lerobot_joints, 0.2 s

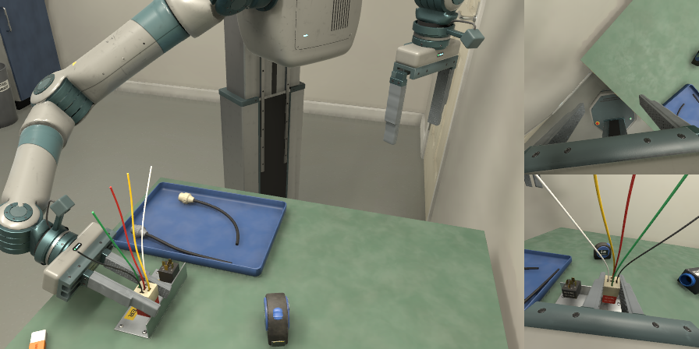R joints 141 132 -144 86 131 -61 -93, 389 -601 60, 74 56 -37, 60 -80 0, 30. L joints 127 -1 -127 116 -62 45 -87, 440 -50 230, 0 0 -100, 0 -100 0, 128. Torso joints 758. Camera 903 -775 618, -68 51 -53, 60 80 0
{"right_j1.pos": 140.8, "right_j2.pos": 132.0, "right_j3.pos": -144.1, "right_j4.pos": 86.1, "right_j5.pos": 130.6, "right_j6.pos": -61.3, "right_j7.pos": -92.6, "right_grip.pos": 23, "left_j1.pos": 127.1, "left_j2.pos": -1.4, "left_j3.pos": -126.8, "left_j4.pos": 116.0, "left_j5.pos": -62.5, "left_j6.pos": 45.3, "left_j7.pos": -86.9, "left_grip.pos": 100, "t1.pos": 758.1}

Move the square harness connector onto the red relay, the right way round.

{"right_j1.pos": 140.0, "right_j2.pos": 131.8, "right_j3.pos": -143.7, "right_j4.pos": 86.8, "right_j5.pos": 130.4, "right_j6.pos": -61.0, "right_j7.pos": -91.8, "right_grip.pos": 0, "left_j1.pos": 127.3, "left_j2.pos": -1.3, "left_j3.pos": -126.8, "left_j4.pos": 116.4, "left_j5.pos": -62.7, "left_j6.pos": 45.1, "left_j7.pos": -86.7, "left_grip.pos": 100, "t1.pos": 758.5}
